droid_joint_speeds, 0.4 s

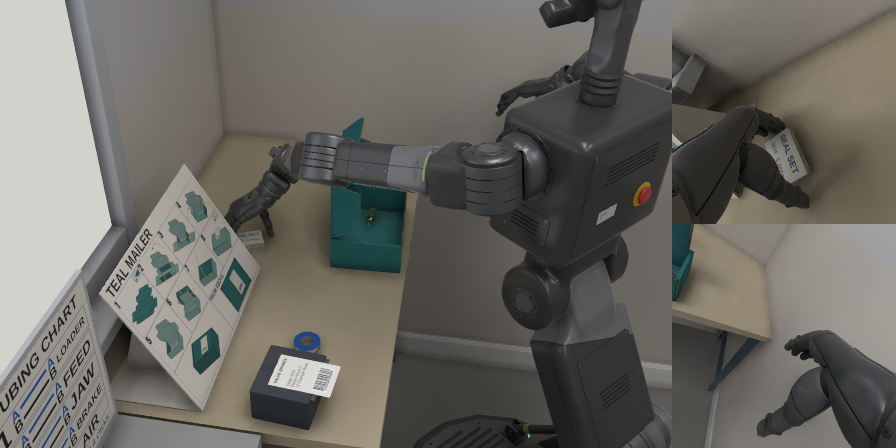R joints -9 58 16 120 63 -62 1, 407 -374 1012, 16 5 -99, 94 30 17, 96, tips 15 -12 123, 21 106 124, 4 107 125, -12 107 122, -28 104 103. L joints 78 19 -121 44 66 -63 109, 622 318 839, 0 0 -100, -43 -90 0, 96, tips 15 8 124, 21 -103 125, 4 -105 125, -12 -105 122, -28 -103 103. Torso joints 386. Base. Camera -623 1036 1901, 64 -50 -59, -62 -79 1

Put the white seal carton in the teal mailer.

[0.00, 0.00, 0.00, 0.00, 0.00, 0.00, 0.00, 0.00, 0.000, 0.000, 0.000, 0.000, 0.000, 0.000, 0.000, 0.000, 0.000, 0.000, 0.000, 0.000, 0.000, 0.000, 0.000, 0.00, 0.00, 0.00, 0.00, 0.00, 0.00, 0.00, 0.15, 0.000, -0.007, 0.000, 0.000, 0.012, 0.000, 0.000, 0.016, 0.000, 0.000, 0.015, 0.000, 0.000, 0.008, 0.005, 0.000, 0.000, 0.000, 0.000]
